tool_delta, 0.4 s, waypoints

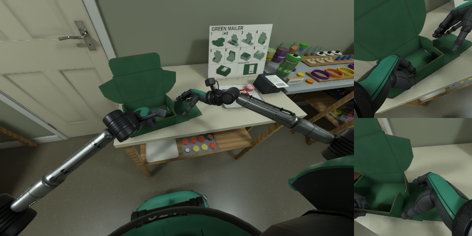R 33 414 394, -72 67 -19, -22 4 97, 92, tips 14 -6 125, 21 99 126, 4 102 126, -13 102 122, -27 99 105. L -92 425 287, 26 96 10, 22 5 -97, 0, tips 16 -41 124, 22 -54 124, 4 -52 125, -12 -51 121, -28 -51 109. Base. Head -11 45. Camera 478, 2 79 61, 100 -3 0

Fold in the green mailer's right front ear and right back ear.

R500501500500500500502t501498500i500502499m500501500r500501500l500504498 L500500505499500500501t499473487i498512495m501512494r500502499l500500500 B500500500
